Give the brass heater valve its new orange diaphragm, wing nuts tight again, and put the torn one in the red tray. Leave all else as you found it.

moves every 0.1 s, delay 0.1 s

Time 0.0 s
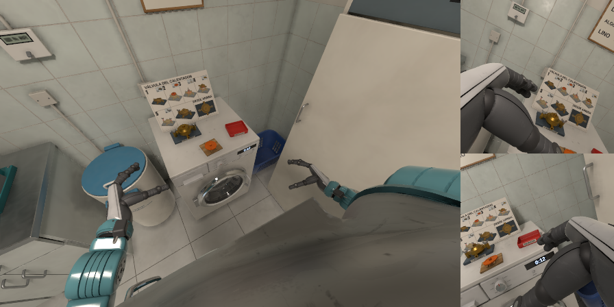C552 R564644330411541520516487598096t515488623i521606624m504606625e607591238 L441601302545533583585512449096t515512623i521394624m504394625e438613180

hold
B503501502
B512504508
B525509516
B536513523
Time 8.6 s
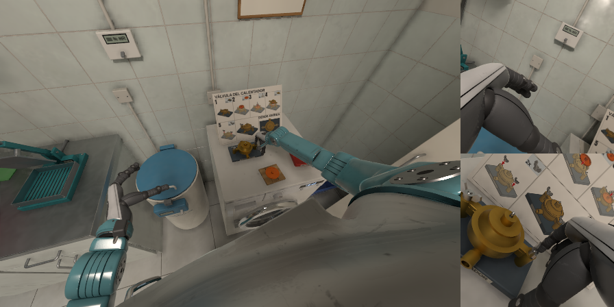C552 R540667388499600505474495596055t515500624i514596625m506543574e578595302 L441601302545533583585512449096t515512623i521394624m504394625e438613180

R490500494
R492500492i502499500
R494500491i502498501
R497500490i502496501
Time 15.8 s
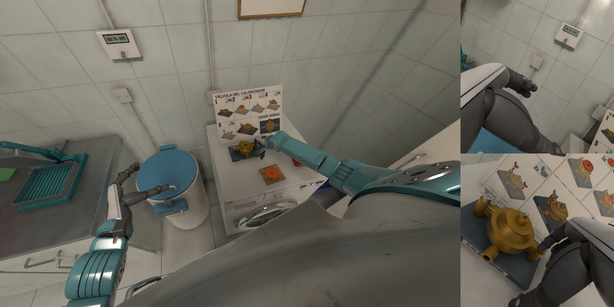C552 R539667380498600505474495596054t515500624i515593625m506543574e585596297 L441601302545533583585512449096t515512623i521394624m504394625e438613180

R509500505i499499501
R508500507
R507500509i499502500
R504500510i499503499
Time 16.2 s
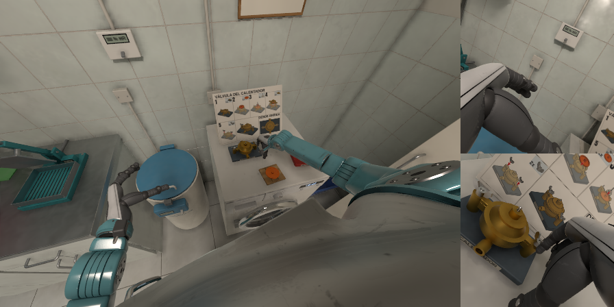C552 R543667382498600505473495596052t515500624i516590626m506543574e586595298 L441601302545533583585512449096t515512623i521394624m504394625e438613181

R501499511i499504499
R497499510i499506499
R495499509i499507499
R493499507i499508499
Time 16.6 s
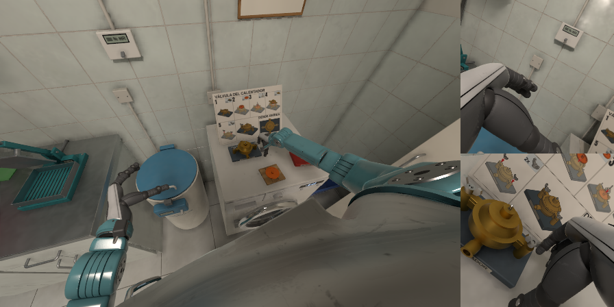C552 R544667386499600505474495596052t515500624i515589626m506543574e583594301 L441601302545533583585512449096t515512623i521394624m504394625e438613181

R491499506i500508498
R489499504
R488500501i501505499
R488500498
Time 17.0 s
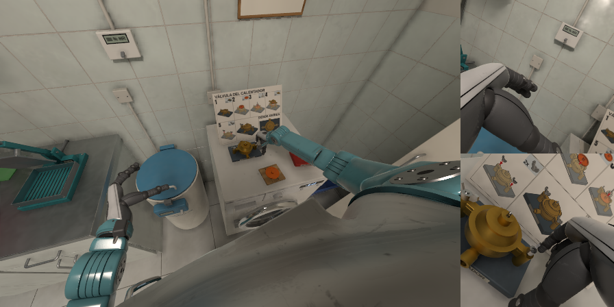C552 R541666388499600505474495596055t515500624i514595625m506543574e580594302 L441601302545533583585512449096t515512623i521394624m504394625e438613181

R489500495i502502500
R491500493i502500500
R492500491i502499500
R494500490i502497501
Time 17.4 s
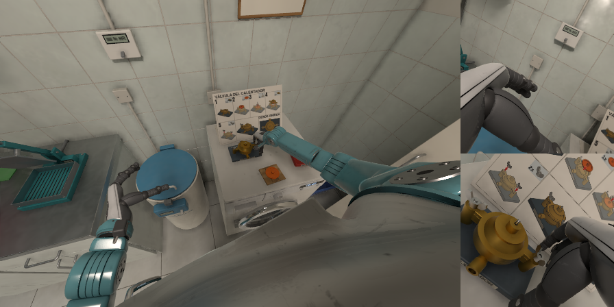C552 R537666386499600505474495597057t515500624i514599624m506543574e579596301 L441601302545533583585512449096t515512623i521394624m504394625e438613180

R497500490i502496501
R501500490i502494502
R504500490i502493502
R506500492i501493502
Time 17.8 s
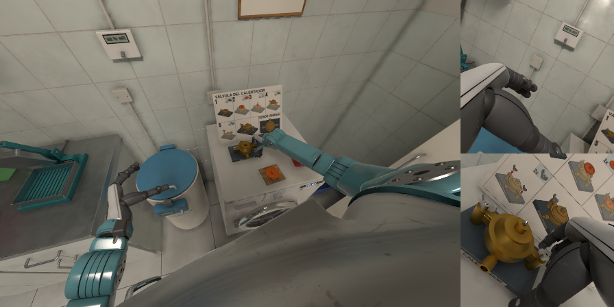C552 R536666383498600505474495596057t515500624i515599624m506543574e581597299 L441601302545533583585512449096t515512623i521394624m504394625e438613180

R508501494i500492501
R510501496
R511500499i499493500
R511500502i498495500
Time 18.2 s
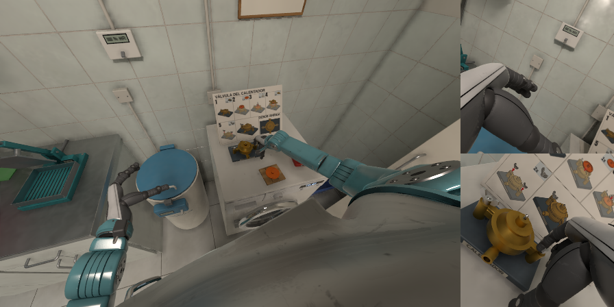C552 R539666380498600505474495596054t515500624i517594626m506543574e585596297 L441601302545533583585512449096t515512623i521394624m504394625e438613180

R511500504
R509500507
R508500509i497501500
R506500510i497503500
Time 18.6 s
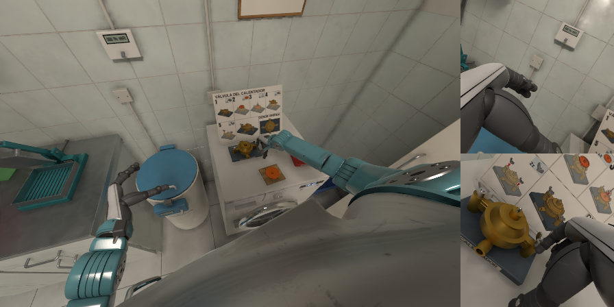C552 R542666382498600505473495596052t515500624i517589626m506543574e586595298 L441601302545533583585512449096t515512623i521394624m504394625e438613181

R503499510i498505500
R498499510i499505499
R496500510i499506499
R493500508i500503499
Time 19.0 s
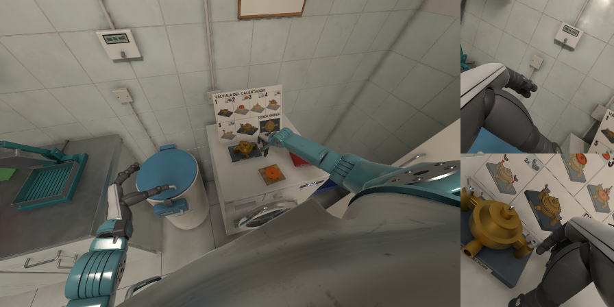C552 R543666386499600505474495596053t515500624i514592626m506543574e583594301 L441601302545533583585512449096t515512623i521394624m504394625e438613181

R492500505i501501500
R492500502
R491500500
R491500499
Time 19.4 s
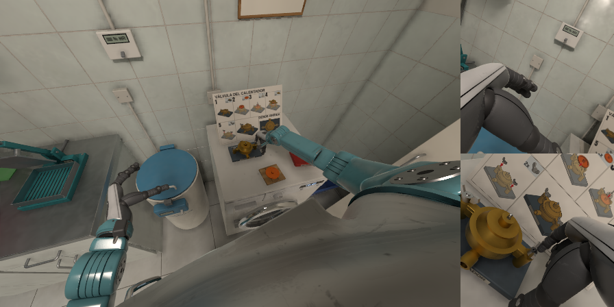C552 R541666388499600505474495596054t515500624i515594625m506543574e580594302 L441601302545533583585512449096t515512623i521394624m504394625e438613181

R491500497
R493500494
R495500493
R497500495
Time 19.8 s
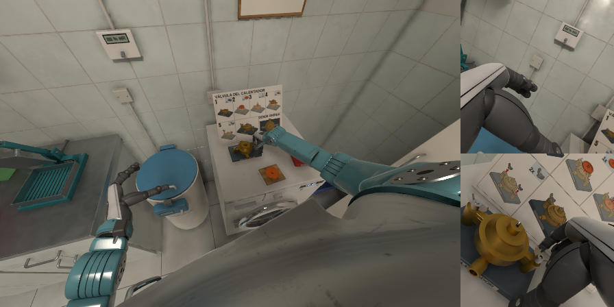C552 R537666386499600505474495596054t515500624i515594625m506543574e579596301 L441601302545533583585512449096t515512623i521394624m504394625e438613180

hold
hold
hold
R501502508t500504500i500494498
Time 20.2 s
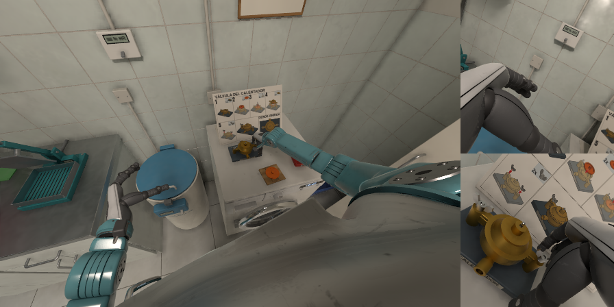C552 R536666385499600505474495596054t515500624i515594625m506543574e579596301 L441601302545533583585512449096t515512623i521394624m504394625e438613180

R502505515499500500500t500508495i500489489
R502507518t500512488i501487484
R502506519499500499500t500512483i501490485
R501505517t500509487i501490492
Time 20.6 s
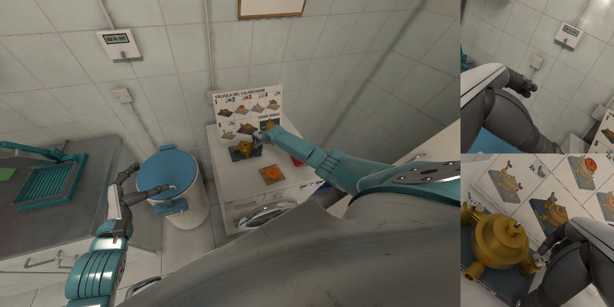C552 R537668390499600504474496596039t515509620i515581615m506543574e574595305 L441601302545533583585512449096t515512623i521394624m504394625e438613180

R501504514t501511493i501491498
R501503508500500500500t500504498i500498499
R501501503t502513496i502489496m500500498
Rt500502499i500498500m500500501
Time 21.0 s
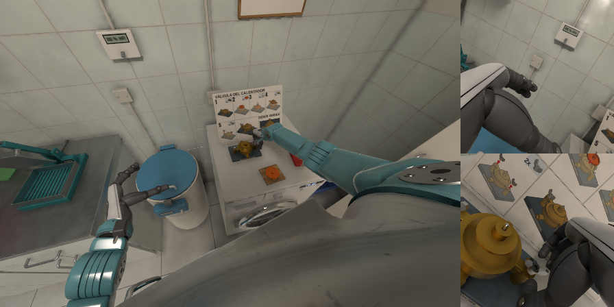C552 R537670396499600503474497596022t516521607i517571608m506543574e567592310 L441601302545533583585512449096t515512623i521394624m504394625e438613180

Rt501501500i500500501m500500501
Rt500500501i499501502
R501502500i500496501
R501503499t501504500
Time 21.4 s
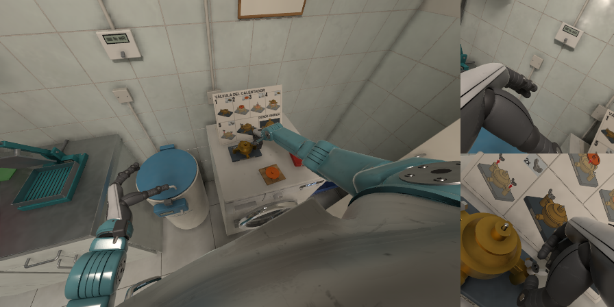C552 R537670396499600503474497596016t517525606i517568608m506543574e567592310 L441601302545533583585512449096t515512623i521394624m504394625e438613180

Rt501504500i501495500
Ri501495500
Rt500503500i501495500
Rt500502500i500495500
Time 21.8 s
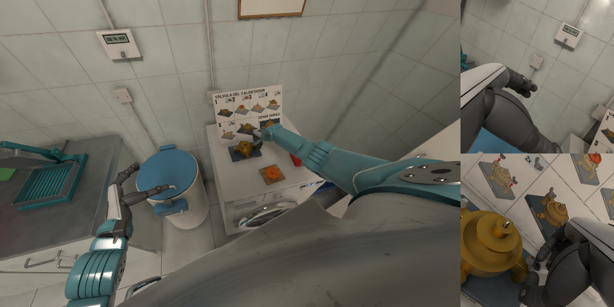C552 R537671396499600503474497596009t518529606i518563608m506543574e567592310 L441601302545533583585512449096t515512623i521394624m504394625e438613180

Rt500503500i500495500
Rt500503500i500499499
Rt500504500i500500499
Rt500499500i500498499
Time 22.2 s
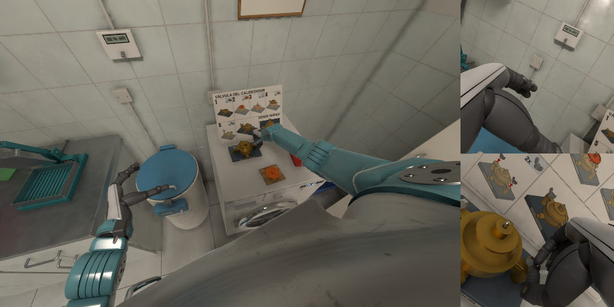C552 R537671396499600503474497596004t518533607i518559608m506543574e567592310 L441601302545533583585512449096t515512623i521394624m504394625e438613180

Rt500501499i501495499m500500499
Rt500503498i501493497m500500497
Rt500505498i501493497
Rt501505498i501493497m500500497
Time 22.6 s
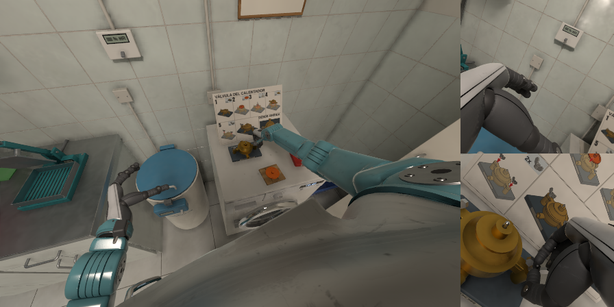C552 R537671396499600503474497596002t517533606i518558608m506543572e567592310 L441601302545533583585512449096t515512623i521394624m504394625e438613180

Rm500500497
Rm500500497
R500499500m500500497
R501491499m500500497
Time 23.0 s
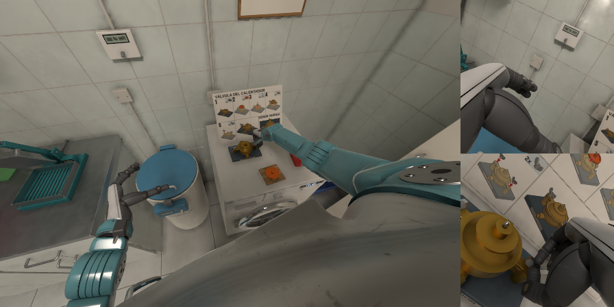C552 R537670396499600503474497596002t518534606i518558608m506543569e567592310 L441601302545533583585512449096t515512623i521394624m504394625e438613180

R502484499
R508487497m500500497
R515495494
R526506489e524499492
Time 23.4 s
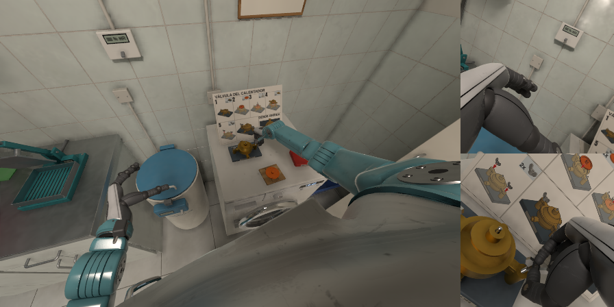C552 R540666395499600503474497596002t518534606i518557609m506544565e574592308 L441601302545533583585512449096t515512623i521394624m504394625e438613181

R535515485m500501498
R540519483
R541520483
R541520483
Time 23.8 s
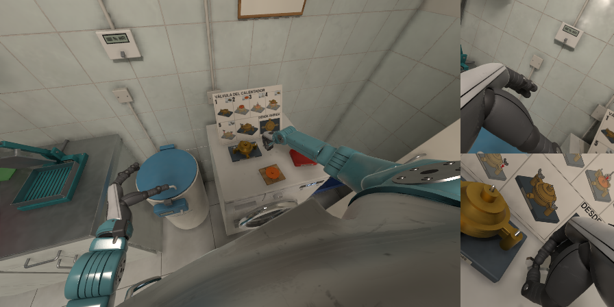C552 R555672389499600503474497596002t518534606i518557609m506544563e584592303 L441601302545533583585512449096t515512623i521394624m504394625e438613181

R540520484
R536518486
R528517488
R517516493
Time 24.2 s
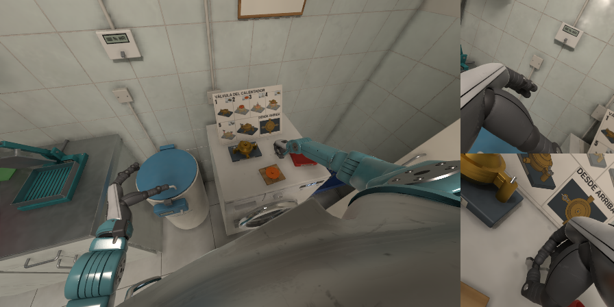C552 R569679383499600503474496596002t518534606i518557609m506545563e588591300 L441601302545533583585512449096t515512623i521394624m504394625e438613181

R508515497
R502509499
R500504500
hold
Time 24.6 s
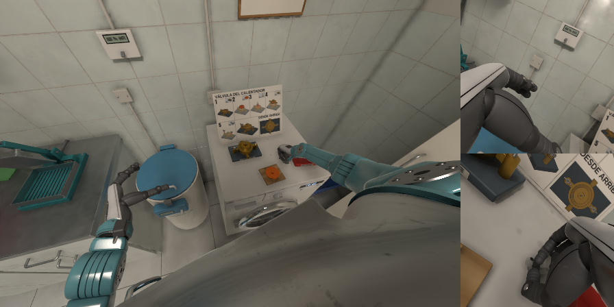C552 R574685381499600503474497596002t518534606i518557609m506545563e585594300 L441601302545533583585512449096t515512623i521394624m504394625e438613180

hold
Rt500503498i501495497
Rt500501499i500498499
Rt500499500i500501500
Rt500498500i500501500
Rt500497500i500502500
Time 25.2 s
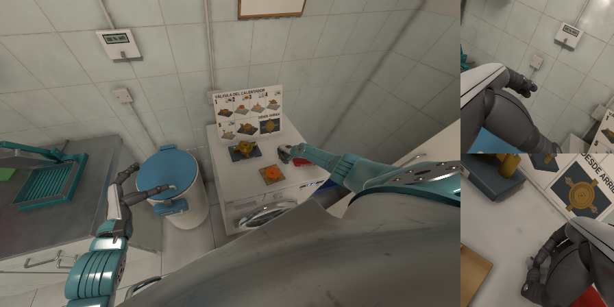C552 R574685381499600503474497596004t518532606i518559609m506545563e584594300 L441601302545533583585512449096t515512623i521394624m504394625e438613181

Rt500497500i500502500
Rt500494501i499507500m500500502
Rt499491501i499510499m500499506
Rt499495500m500498507
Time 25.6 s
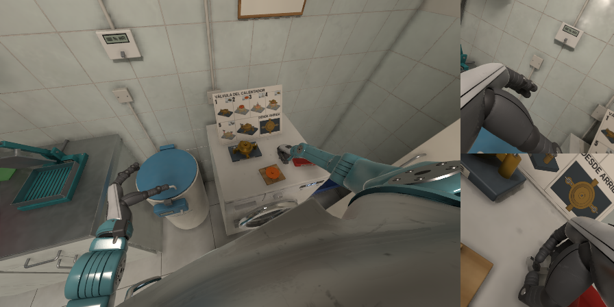C552 R574685381499600503474497596012t518527607i518564609m506544564e584594300 L441601302545533583585512449096t515512623i521394624m504394625e438613181

Rm500499507
Rm500500505
R500499500
R500498500m500501502
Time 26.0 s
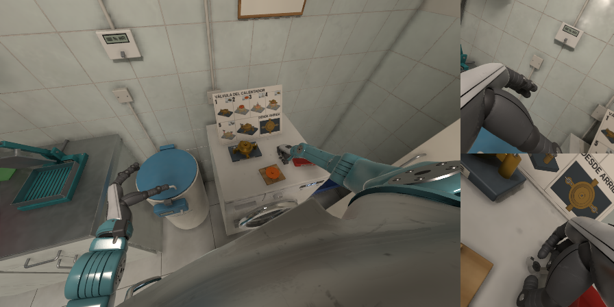C552 R574685381499600503474497596018t517524606i517570608m506543573e584594300 L441601302545533583585512449096t515512623i521394624m504394625e438613181

hold
hold
hold
R499486499t499495500i499505500
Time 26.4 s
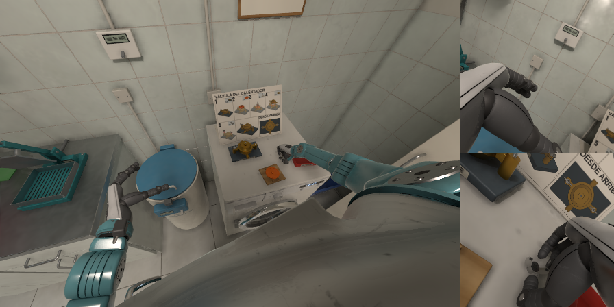C552 R574685381499600503474497596018t517524606i517570608m506544574e585593300 L441601302545533583585512449096t515512623i521394624m504394625e438613181

R498471499t498489504i498511504e531486490
R494465498t498485511i498515512
R486466498t499486515i499517516
R473471496t501487513i500510512
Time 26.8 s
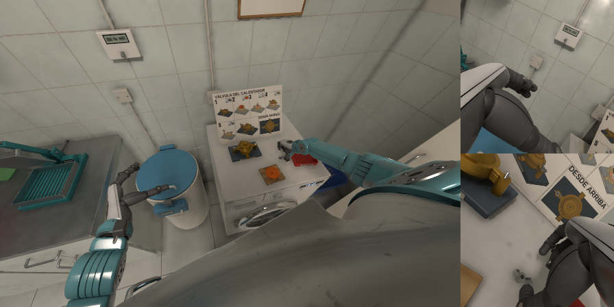C552 R572673380500600504474497596038t515511614i515584617m506544574e594589297 L441601302545533583585512449096t515512623i521394624m504394625e438613181

R462477494t502492507i500507505
R454482493i500502501
R449486493501501501500t500498501
R447487492
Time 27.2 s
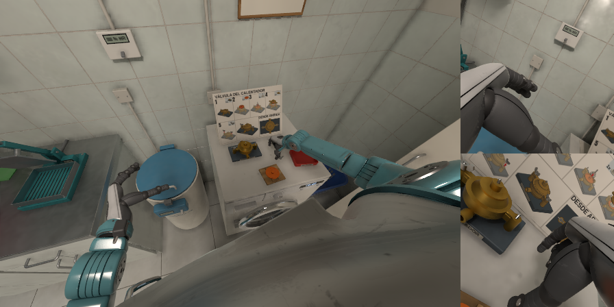C552 R552663377499600504474496597053t517501625i515594625m506544574e595592294 L441601302545533583585512449096t515512623i521394624m504394625e438613181

R447488492t498499500
R447487492
R447488492
R450490492
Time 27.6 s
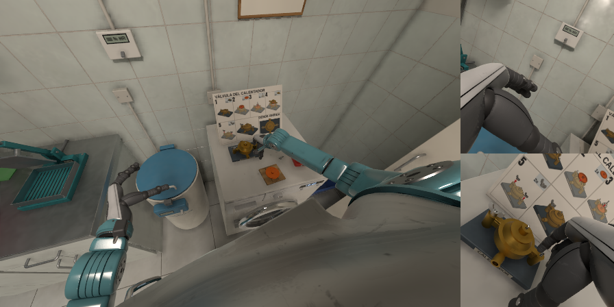C552 R532658374499600504475495597054t515500625i515594625m506544574e587597294 L441601302545533583585512449096t515512623i521394624m504394625e438613181

R455493493
R470503496501500500500
R486512498
R496510499
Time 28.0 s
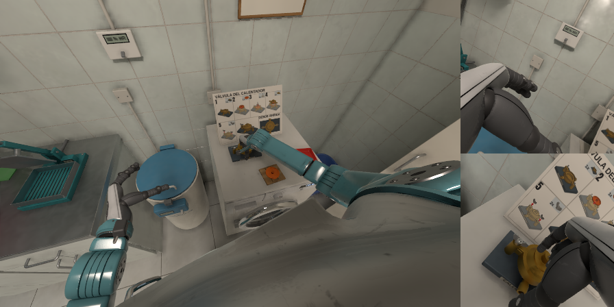C552 R517658372499600505475495597054t515500625i515594625m506544574e576602295 L441601302545533583585512449096t515512623i521394624m504394625e439613181

R499504499
hold
hold
R494505501
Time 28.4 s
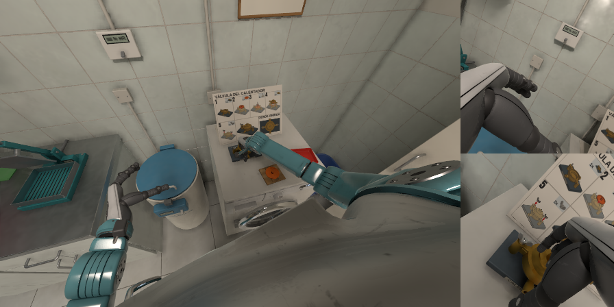C552 R516659372499600505475495597054t515500625i515594625m506544574e574602295 L441601302545533583585512449096t515512623i521394624m504394625e438613181

R488511502
R487513502
R490512501
R494512500
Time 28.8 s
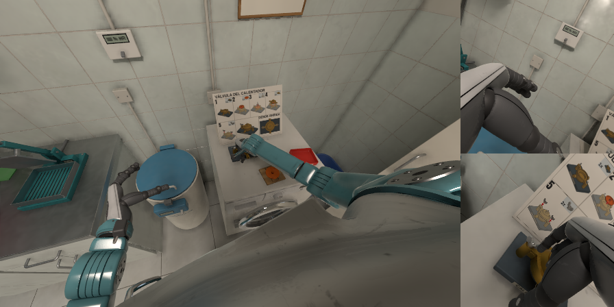C552 R512664372499600505475495597054t515500625i515594625m506544574e570604295 L441601302545533583585512449096t515512623i521394624m504394625e438613180

R498511501
R502507503
R506502506
R506500508
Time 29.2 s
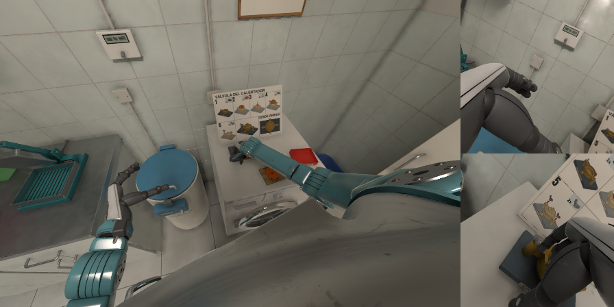C552 R512668374499600505475495597054t515500625i515594625m506544574e567604296 L441601302545533583585512449096t515512623i521394624m504394625e438613181

R504499508
R502500508
R500500510i500502500
R497500510i500505500
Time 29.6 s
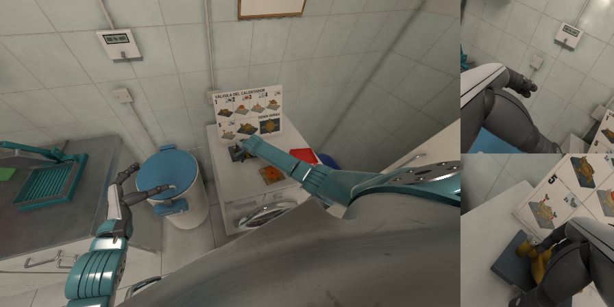C552 R513667377499600505474495597052t515500625i515590626m506544574e567603297 L441601302545533583585512449096t515512623i521394624m504394625e438613181

R494500509
R492500507i500507499
R490499505i500506499
R489499501i500506499
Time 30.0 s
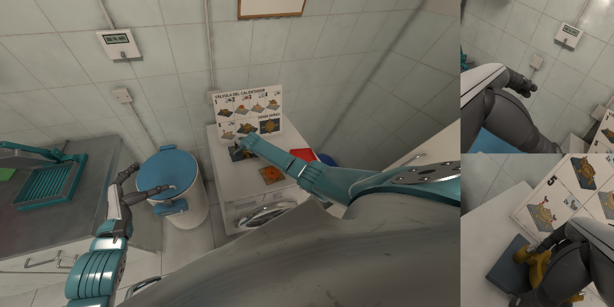C552 R511668380499600505475495597053t515500625i515593626m506544574e563602299 L441601302545533583585512449096t515512623i521394624m504394625e438613181

R488499499
R489500497i501503499
R490500494
R492500492i502499500
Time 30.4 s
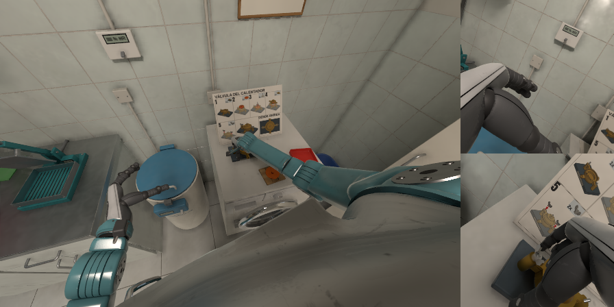C552 R507667379499600505475495597056t515500625i514598625m506544574e560602300 L441601302545533583585512449096t515512623i521394624m504394625e438613180

R494500491
R497500490i502496501
R499500489i502495501e508501496
R502500490i501494501
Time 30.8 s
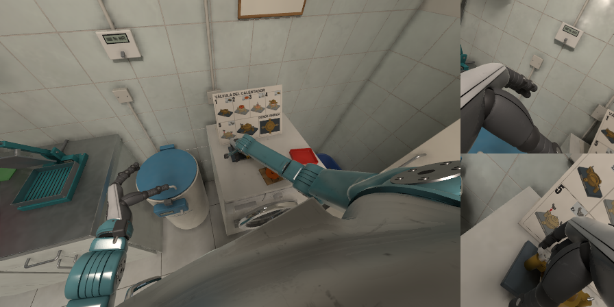C552 R505667376499600505475494597056t515500625i515599624m506544574e560604298 L441601302545533583585512449096t515512623i521394624m504394625e438613180

R505500491i501493501
R507500493
R509501495i500493501
R511501498i499493501
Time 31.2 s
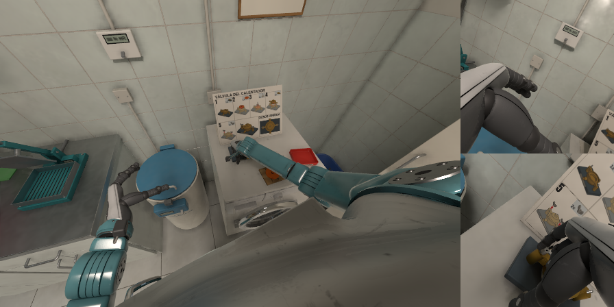C552 R507667373499600505474494597055t515500625i517596625m506544574e565604296 L441601302545533583585512449096t515512623i521394624m504394625e438613180

R511500500
R511500503i498495501
R510500506
R509500508i497499500
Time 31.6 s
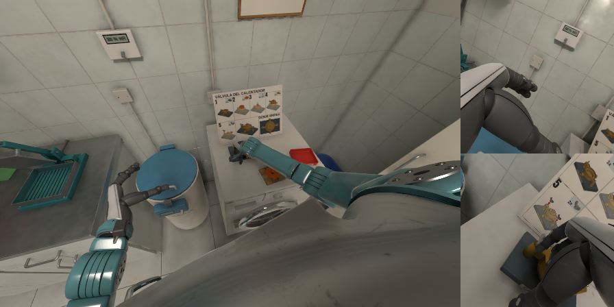C552 R511667373499600505474495596052t515500625i517590626m506544574e567604296 L441601302545533583585512449096t515512623i521394624m504394625e438613181

R507500510i497502500
R504500511i498504499
R501500510i498505499
R498499509i499506499
